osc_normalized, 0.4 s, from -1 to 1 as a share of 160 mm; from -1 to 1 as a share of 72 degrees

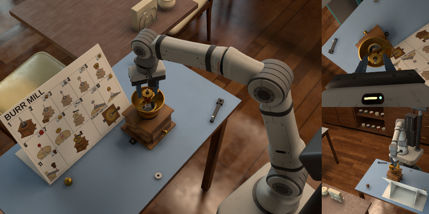R 546 183 210, 0 0 -100, 41 91 0, 45. Camera -115 705 1245, 45 -40 -80, -65 -76 1

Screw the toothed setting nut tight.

[0.002, -0.001, -0.001, 0.000, 0.000, 0.003, 0.57]
